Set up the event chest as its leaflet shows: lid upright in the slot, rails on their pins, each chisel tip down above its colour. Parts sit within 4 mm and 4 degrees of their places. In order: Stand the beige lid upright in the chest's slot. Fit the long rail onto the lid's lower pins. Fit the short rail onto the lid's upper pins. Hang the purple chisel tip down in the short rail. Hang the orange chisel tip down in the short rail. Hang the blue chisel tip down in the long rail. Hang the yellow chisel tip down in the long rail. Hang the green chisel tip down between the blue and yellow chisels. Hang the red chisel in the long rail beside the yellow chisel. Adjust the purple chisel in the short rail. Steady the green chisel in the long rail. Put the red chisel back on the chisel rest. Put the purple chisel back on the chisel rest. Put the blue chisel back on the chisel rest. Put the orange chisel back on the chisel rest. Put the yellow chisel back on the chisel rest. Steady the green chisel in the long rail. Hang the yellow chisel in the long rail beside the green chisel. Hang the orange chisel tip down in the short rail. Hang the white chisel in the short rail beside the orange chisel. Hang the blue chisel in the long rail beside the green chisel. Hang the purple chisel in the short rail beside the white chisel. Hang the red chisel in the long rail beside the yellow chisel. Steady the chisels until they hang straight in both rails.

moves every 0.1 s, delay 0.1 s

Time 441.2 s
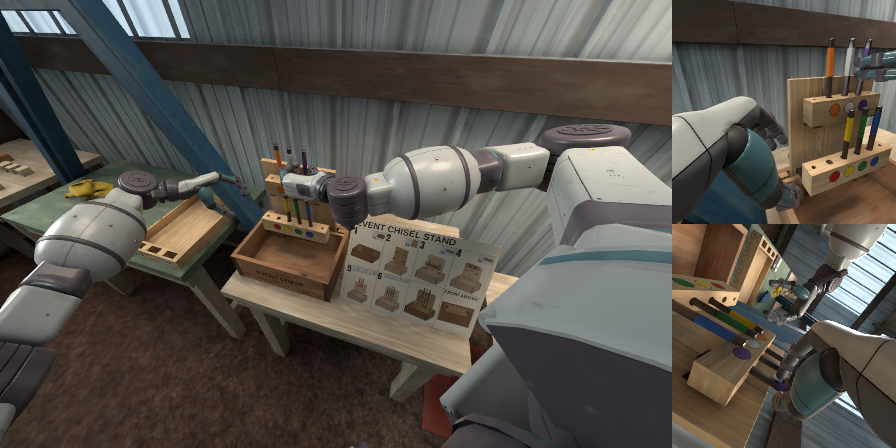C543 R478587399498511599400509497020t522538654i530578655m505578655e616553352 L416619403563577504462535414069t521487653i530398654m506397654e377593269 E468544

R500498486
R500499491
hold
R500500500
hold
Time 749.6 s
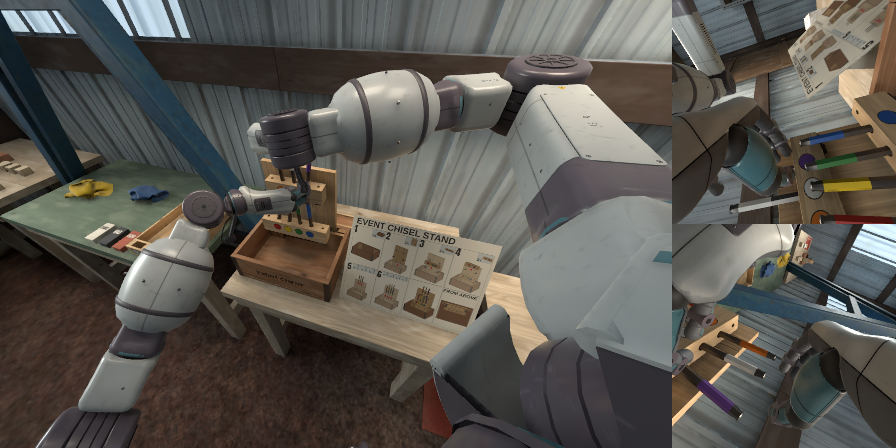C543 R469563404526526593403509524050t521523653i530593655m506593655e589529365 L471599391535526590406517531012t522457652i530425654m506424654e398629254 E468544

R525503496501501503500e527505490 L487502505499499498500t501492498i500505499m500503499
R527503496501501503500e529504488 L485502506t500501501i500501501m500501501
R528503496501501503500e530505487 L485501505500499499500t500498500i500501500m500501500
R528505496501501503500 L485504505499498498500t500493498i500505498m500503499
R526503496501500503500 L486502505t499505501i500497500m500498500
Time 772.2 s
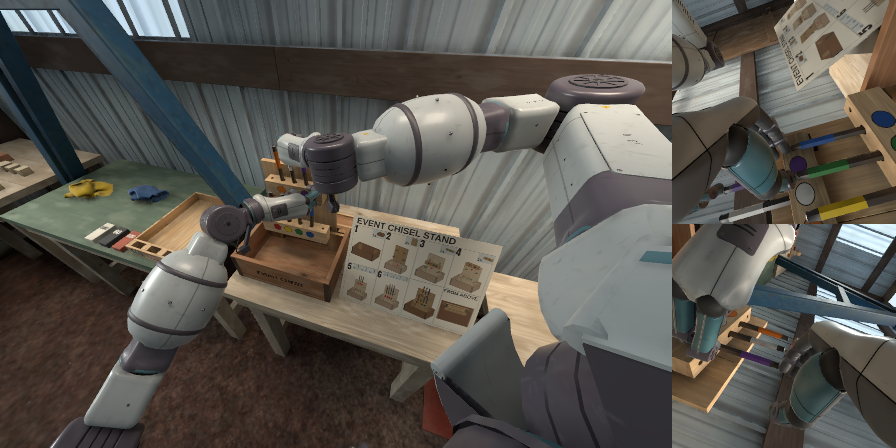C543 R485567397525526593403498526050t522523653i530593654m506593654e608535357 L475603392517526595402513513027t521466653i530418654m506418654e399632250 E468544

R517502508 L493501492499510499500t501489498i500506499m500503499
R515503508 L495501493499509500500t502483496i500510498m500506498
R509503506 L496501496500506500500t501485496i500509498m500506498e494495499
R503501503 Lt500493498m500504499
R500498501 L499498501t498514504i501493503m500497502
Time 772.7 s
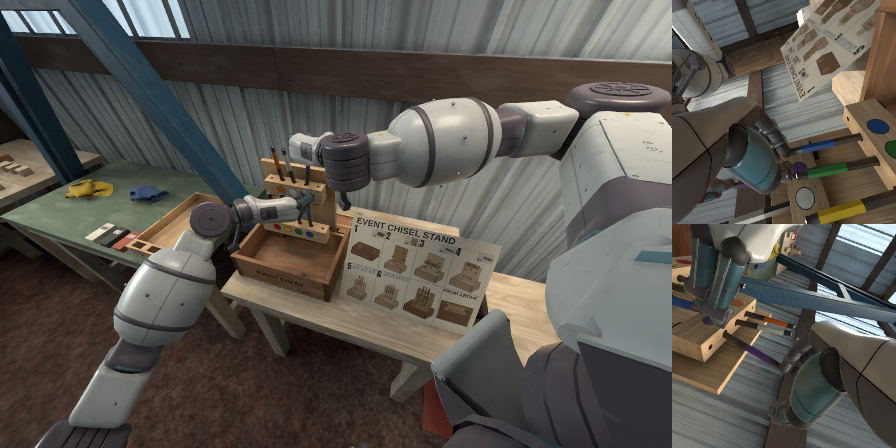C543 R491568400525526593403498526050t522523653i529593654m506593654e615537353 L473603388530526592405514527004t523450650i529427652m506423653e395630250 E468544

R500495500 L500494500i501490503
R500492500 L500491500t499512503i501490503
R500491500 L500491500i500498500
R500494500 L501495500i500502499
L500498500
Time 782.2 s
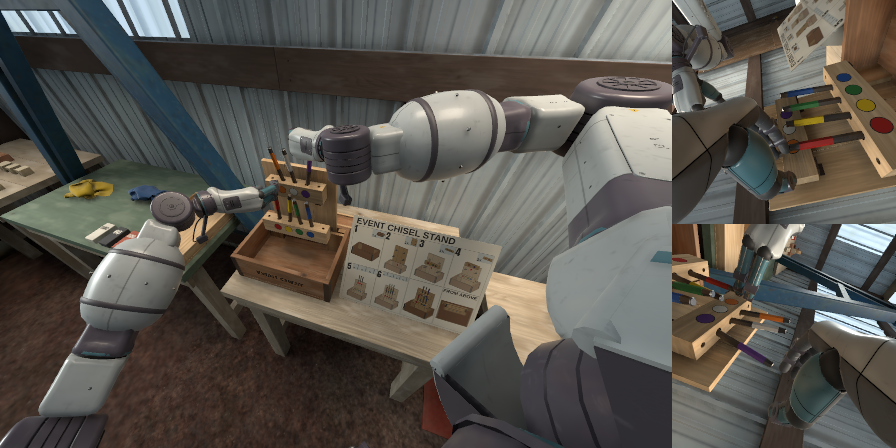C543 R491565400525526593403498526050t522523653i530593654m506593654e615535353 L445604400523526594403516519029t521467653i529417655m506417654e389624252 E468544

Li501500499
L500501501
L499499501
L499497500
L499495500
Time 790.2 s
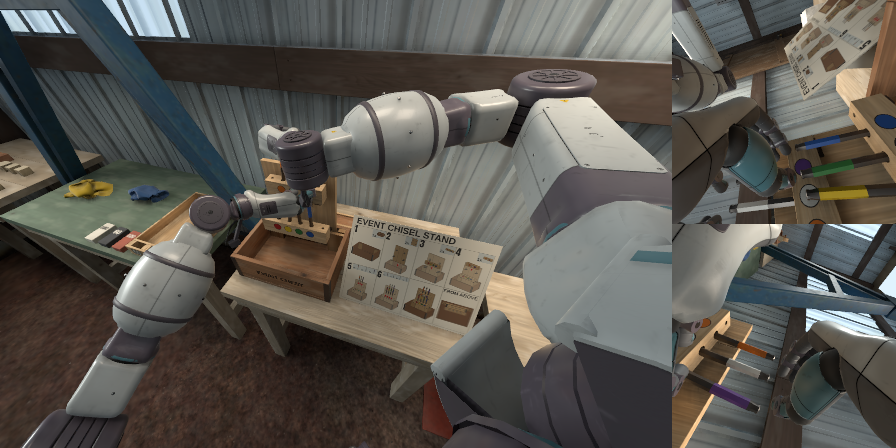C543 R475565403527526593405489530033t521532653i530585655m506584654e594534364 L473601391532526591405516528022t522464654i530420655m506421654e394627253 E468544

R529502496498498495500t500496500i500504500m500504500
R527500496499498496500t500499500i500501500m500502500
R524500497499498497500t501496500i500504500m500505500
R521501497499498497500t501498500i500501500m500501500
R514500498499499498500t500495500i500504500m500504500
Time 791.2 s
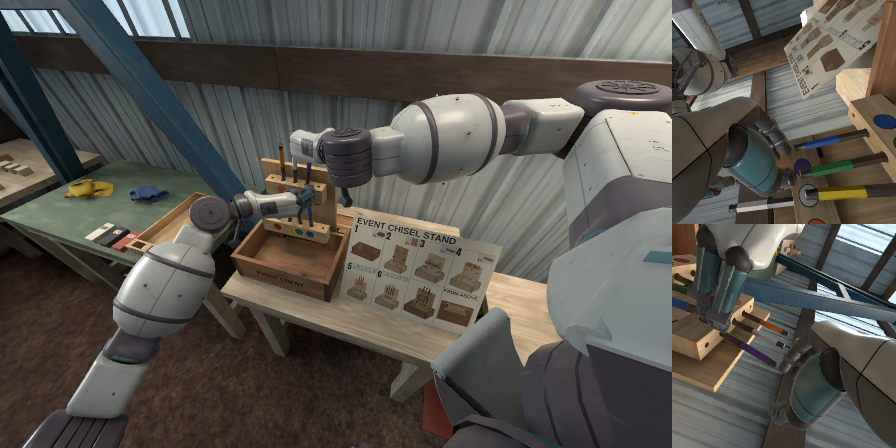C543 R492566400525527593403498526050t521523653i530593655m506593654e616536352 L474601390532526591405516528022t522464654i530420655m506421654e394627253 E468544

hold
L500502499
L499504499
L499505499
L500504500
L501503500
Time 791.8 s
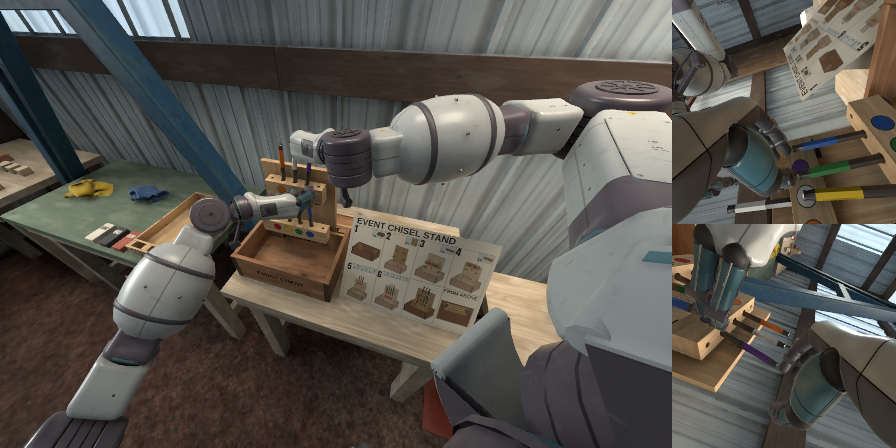C543 R492566400525527593403498526050t521523653i530593655m506593655e616536352 L473602390532526591405516528022t522464654i530420655m506421654e394628252 E468544

Lt499498500i500502500m500501501
L501501505499498499500
L502501509499497497500m500501500
L503500509
L502500505499499498500
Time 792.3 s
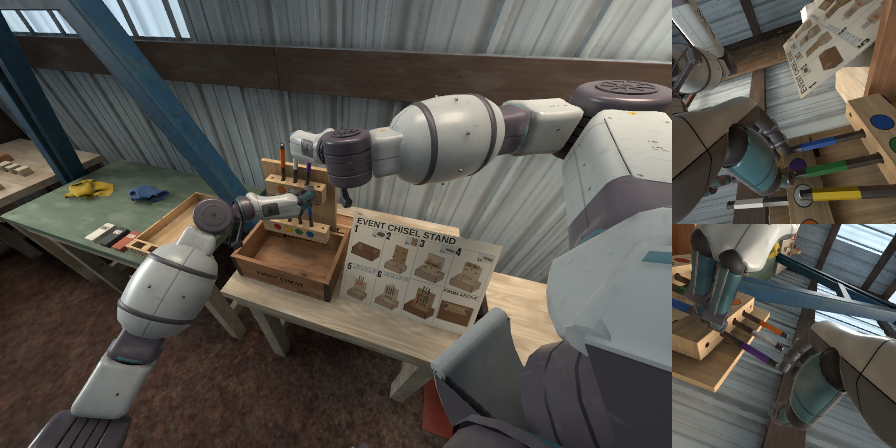C543 R492566400525527593403498526050t521523653i530593655m506593655e616536352 L474603392530526592405518526019t521462654i530422655m506422655e396629253 E468544

L501500502
hold
R500501500 Lt501500499
R500503500 L500500499
R500504500 L499500496
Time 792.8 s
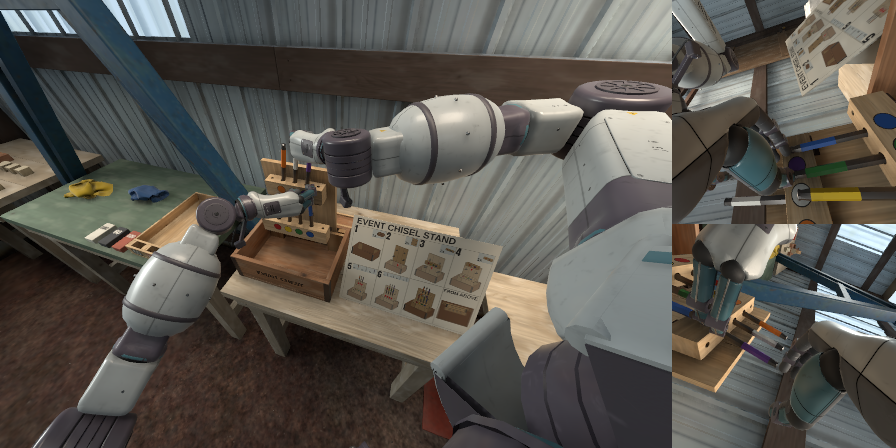C543 R492567400525527593403498526050t521523653i530593655m506593655e616536352 L474603393530526592405520525019t521461653i530422655m506422654e397629253 E468544

R498503499 L497500493t501501500
R489501495e487495508 L497500493
R480499491 L498500495
R482498492 L498500498
R491499497 L498498500t501501501
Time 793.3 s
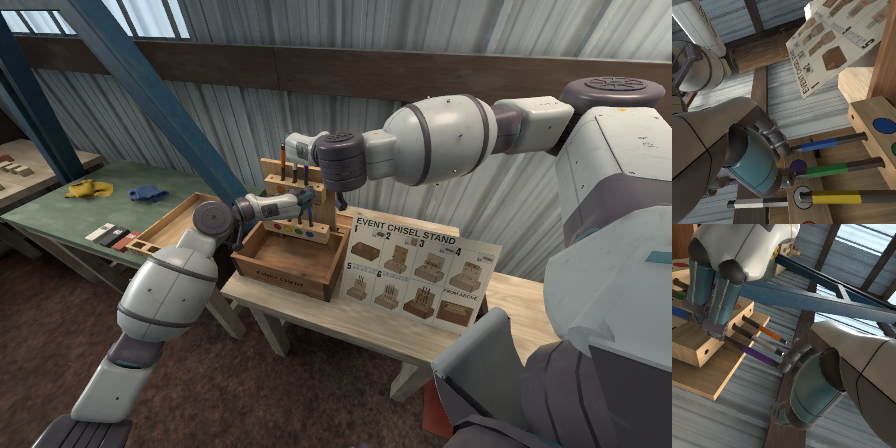C543 R488567398525526593403498526050t521523653i530593655m506593654e611535355 L473603391530526592405519525019t521462653i530422655m506422654e395629251 E468544

R500496500 L500495500
R502492500 L502492500e496494502
L501493500t500499500
hold
R499501500 L499502500500500500500
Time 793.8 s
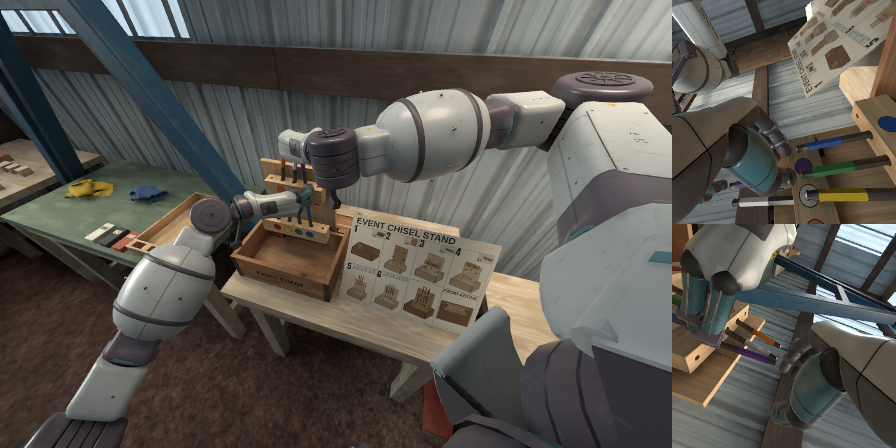C543 R486565397525526593404498526050t521523653i530593655m506593655e608534356 L473600391530526592405519525020t522463654i530422655m506422654e394628252 E468544

hold
hold
hold
R501500500 L501500499
R501500500 L501500499
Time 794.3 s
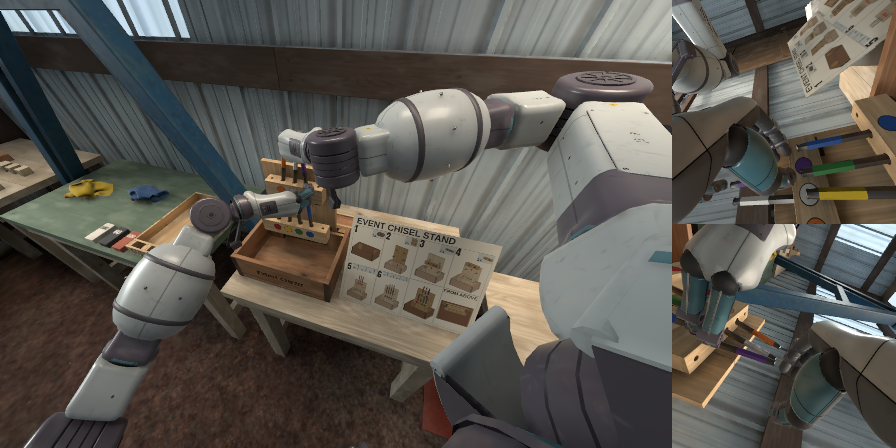C543 R486565397525527593403498526050t521523653i530593655m506593655e609534356 L473601391530526592405519525020t522462654i530422655m506422654e394628252 E468544

hold
hold
L499497501t499497500i500502500m500502500
L496494502i500501500m500501500
L493494503500499500500t500492498i500505499m500502499
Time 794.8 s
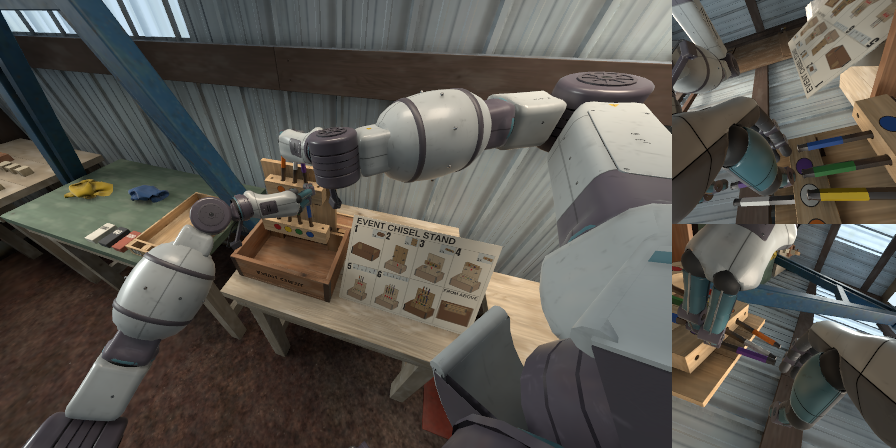C543 R486565397525527593403498526050t521523653i530593655m506593655e609534356 L473600391530526592405519525017t521461654i530423655m506423654e394628252 E468544

L490498503t500498500i500502500m500502500
L488500504500499499500t500496499i500503499m500501500
L486501506500499499500t500502500i500499500
L485502506499498499500t500502500m500501500
L485502506499498499500i500499501
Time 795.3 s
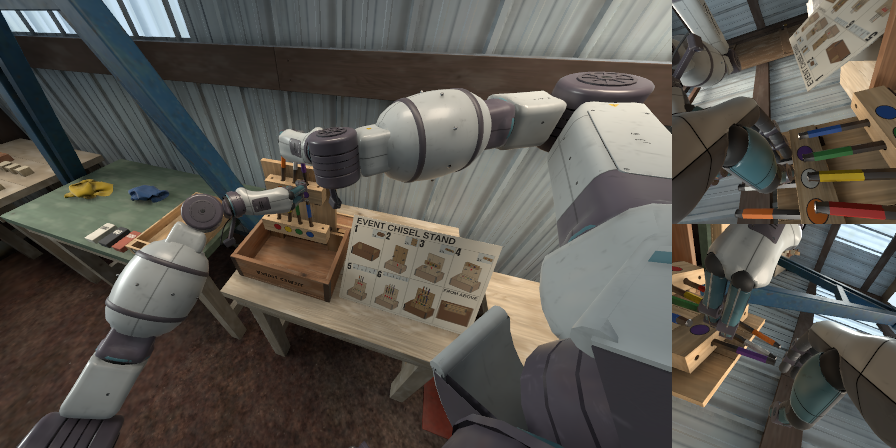C543 R486565397525527593403498526050t521523653i530593655m506593655e609534356 L467599393528526592405520523011t521457653i530426654m506424654e393627252 E468544

L485502506500498499500
L486502506500498499500t500503500i500498500m500498500
L487502505
L490501504500499499500
L493501502
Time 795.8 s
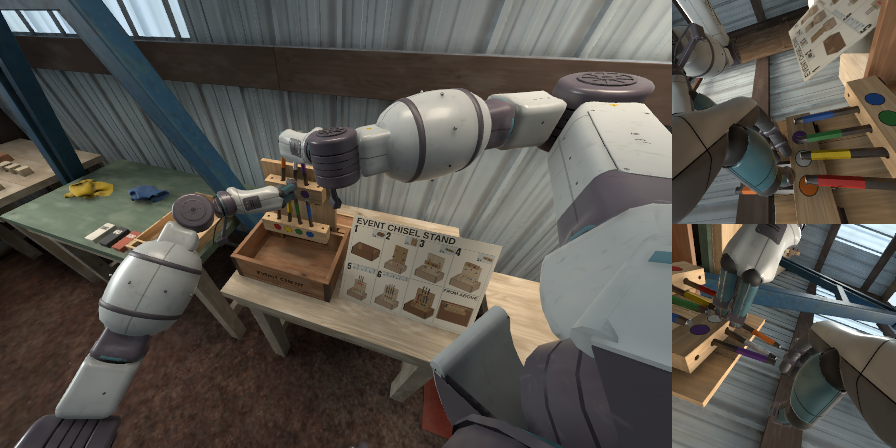C543 R486565397525527593403498526050t521523653i530593655m506593655e609534356 L460600396526526593405522521016t521461653i530424654m506423654e392627252 E468544

L496503501
L498504501
L500506501
L500505500
hold
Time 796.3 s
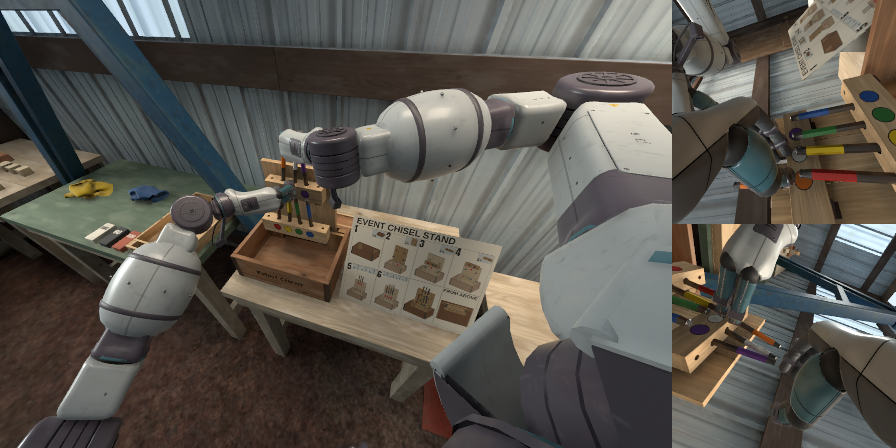C543 R486565397525527593403498526050t521523653i530593655m506593655e609534356 L459602396526526593405523520017t521461653i530423654m506423654e393627251 E468544

hold
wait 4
L499501500
hold
hold
hold
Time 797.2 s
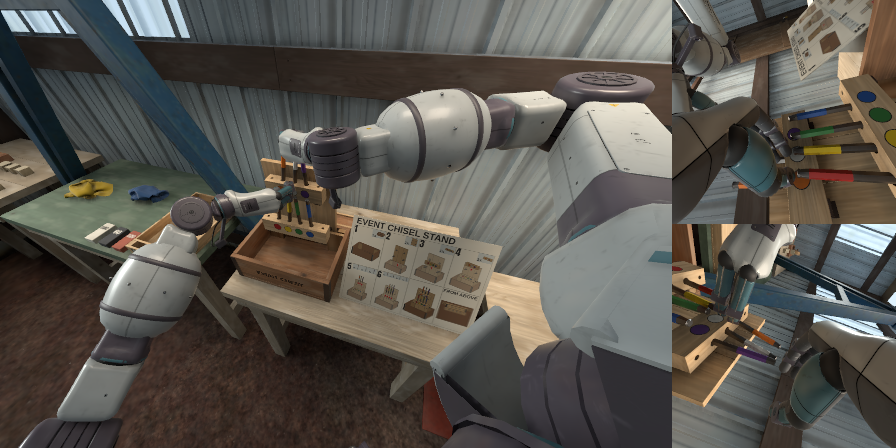C543 R486565397525527593403498526050t521523653i530593655m506593655e609534356 L458602396526526593405523520017t521461653i530423654m506423654e393628251 E468544

L502496500
L504493499
R499500500 L507493497
L509497496500501501500
R499501499 L512499495500502501500
L514499495500502501500t500502500i500498500m500498500
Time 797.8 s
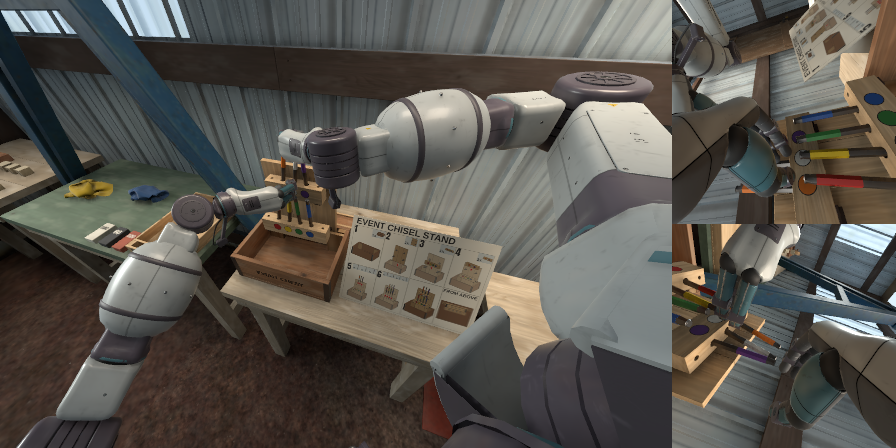C543 R486565397525527593404498526050t521523653i530593655m506593655e609534356 L461600395526526593405522521017t521461653i530423654m506423654e393627251 E468544

R499501500 L516499494500502501500
L516499494500503502500i500498500m500498500e498498502
R499500500 L515499494e498497502
L513499494500502501500
R499500499 L512500495500502501500
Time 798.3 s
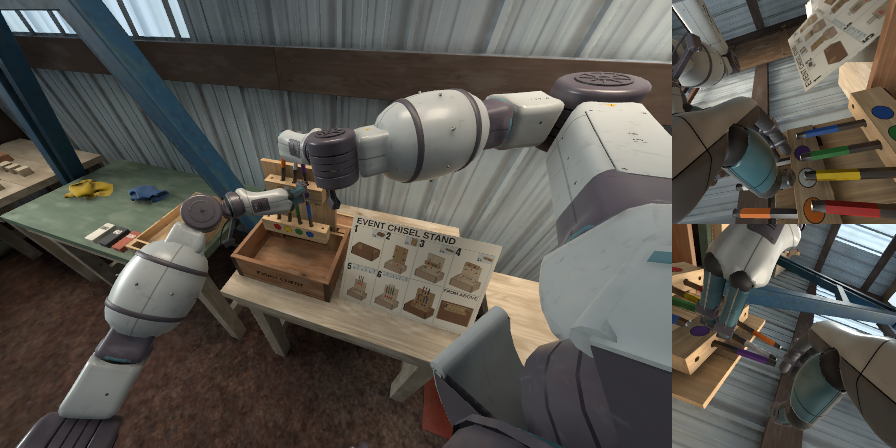C543 R486565397525527593404498526050t521523653i530593655m506593655e608534357 L468600392529527592405520524021t521463653i530421654m506421654e393626252 E468544

R499501500 L510500496
R499501500 L507500497501501501500
R499501500 L504501498
L502505499500501500500
L501506500
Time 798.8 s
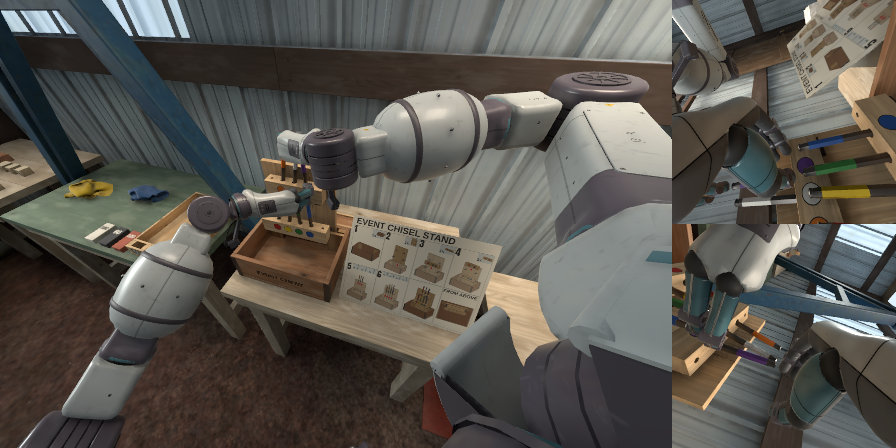C543 R485565397525527593404498526050t521523653i530593655m506593655e608534357 L473600390530526592405518526021t521463653i530421654m506421654e393627252 E468544

R499500500 L500505500
hold
hold
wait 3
R499500500
hold
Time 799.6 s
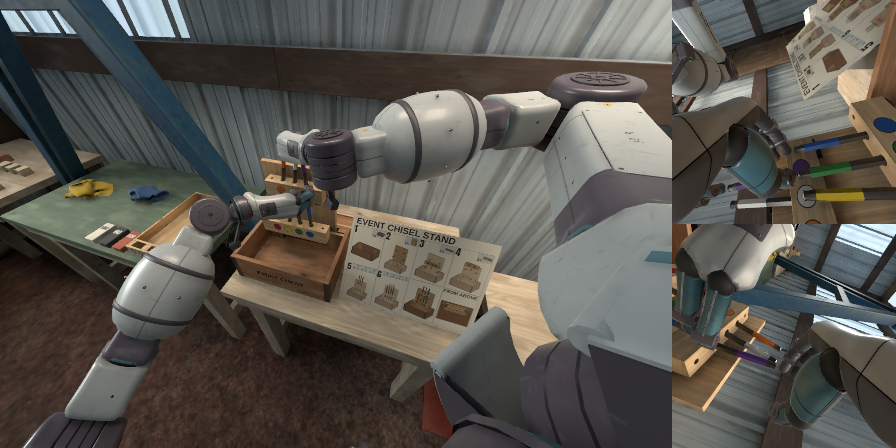C543 R485565397525527593404498526050t521523653i530593655m506593655e608534357 L473602390531526591405518527021t521463653i530421654m506421654e394628252 E468544

hold
hold
R501502499 L500501500500500499500
R503504499 L500502500
R502505500 L500504500
R501504500 L500504500
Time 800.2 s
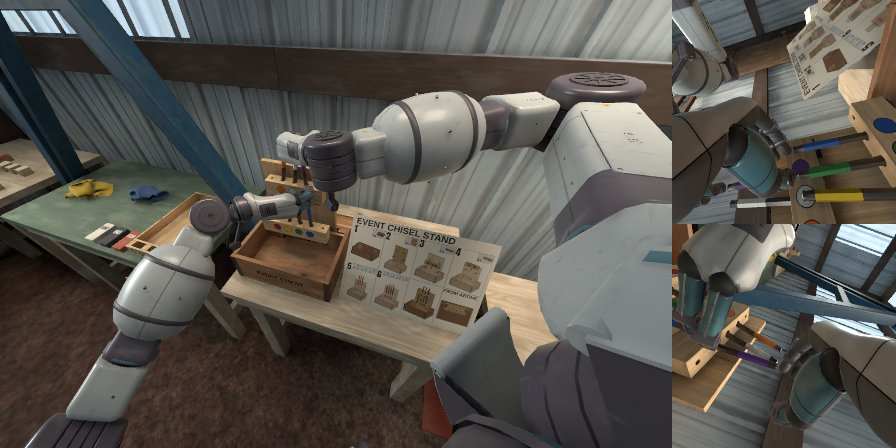C543 R485566397525527593403498526050t521523653i530593655m506593655e608534357 L473602390531526591406519527021t521463653i530421654m506421654e394628252 E468544

hold
R501501501 L500502501
R506501503 L502501506
R510501505 L504501510t501501501
R510501505 L504500510499499500500
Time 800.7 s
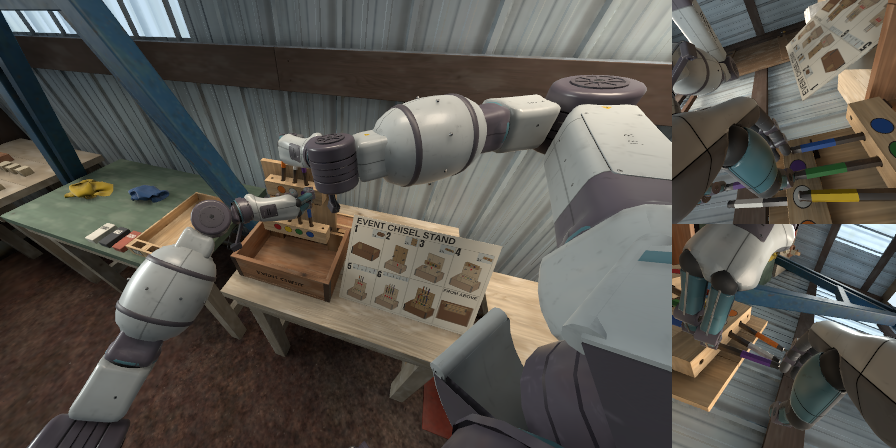C543 R486567397525526593404498526050t521523653i530593655m506593655e609535357 L473603391531526591406519527021t521463653i530421654m506421654e395629252 E468544

R507501505 L503500507
hold
R500500501
Lt502500500
R499500500 L500501500
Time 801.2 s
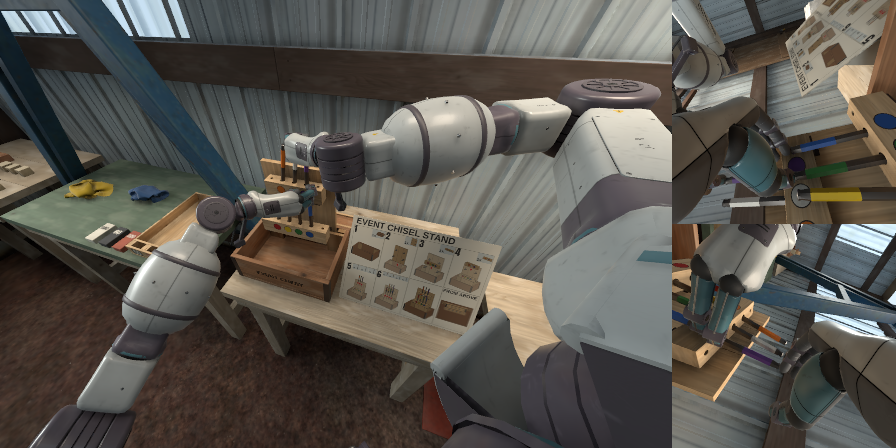C543 R489567399525527593403498526050t521523653i530593655m506593655e612536355 L474603394530527591405519526022t521463654i530421654m506421654e396628254 E468544

R496500498 L499501496
R492500496 L498501493
R491500496 L497500493t502501500
R493500498500500499500 L497500495
hold
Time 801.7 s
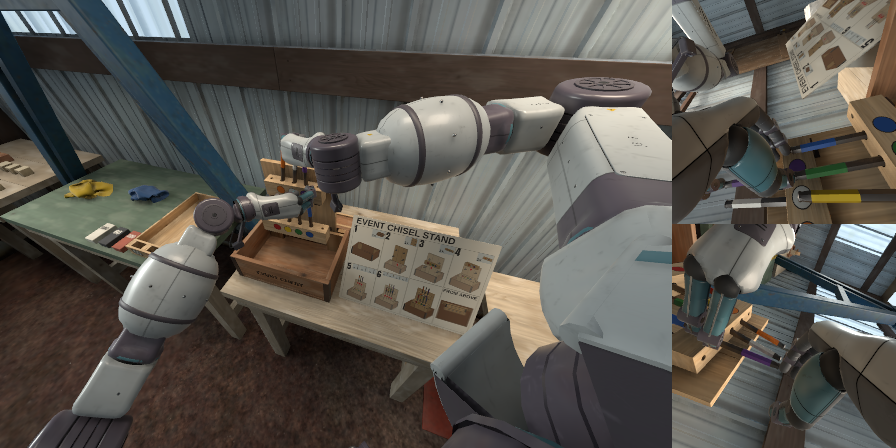C543 R486567397525527593403498526050t521523653i530593655m506593655e609536356 L474603392530527591405519526022t521463653i530421654m506421654e395628253 E468544

R500499501 L500499500t502501500
R501495500 L501495500
R501492500e501493499 L500492500
R500493500
Lt499499500
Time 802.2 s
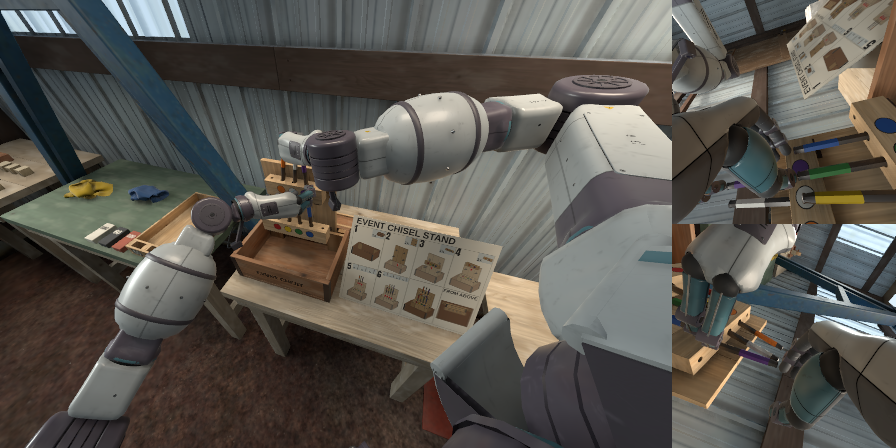C543 R486565397525526593403499526050t521523653i530593655m506593654e609534356 L473601391530527591405519526023t523464653i530421654m506421654e394628252 E468544

L500500500
hold
Lt499500500
hold
R500500499
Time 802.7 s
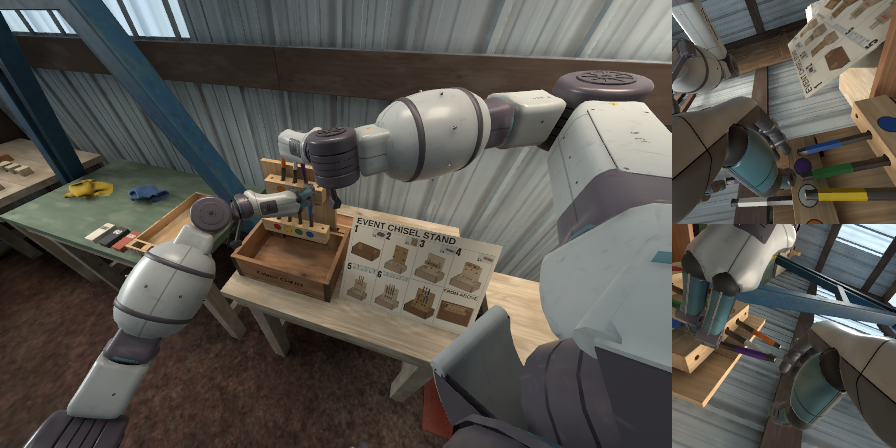C543 R486565397525526593403499526050t521523653i530593655m506593655e609533356 L473601391530527591405519526022t522463653i530421654m506421654e394627252 E468544

R499500498 L500499501501500500500
R499500497 L501500502501501501500
R499501496 L501501503
R500502495 L501501504501501502500
R499503494 L501502504
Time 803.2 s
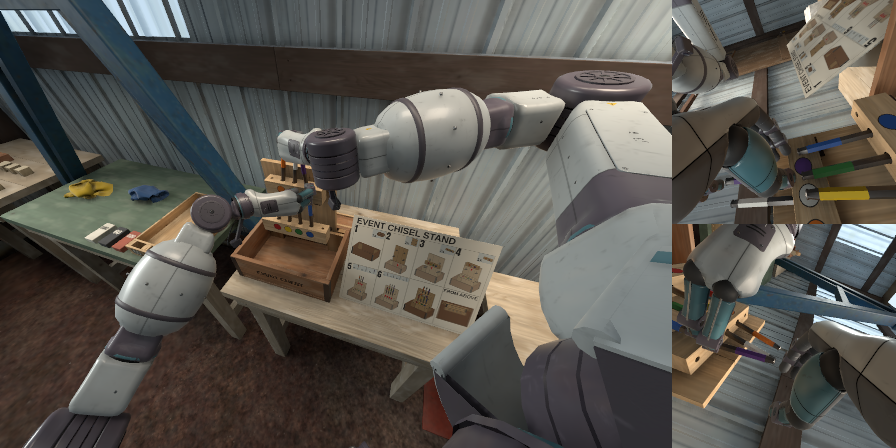C543 R486565396525526593403499526050t521523653i530593655m506593655e608533357 L474601392531526591405518527022t522463653i530421654m506421654e395627253 E468544

R499502495 L501501503501501502500
R499502496 L501502502
R500501497 L501501502
R500502498500499500500 L501502501500500501500
hold
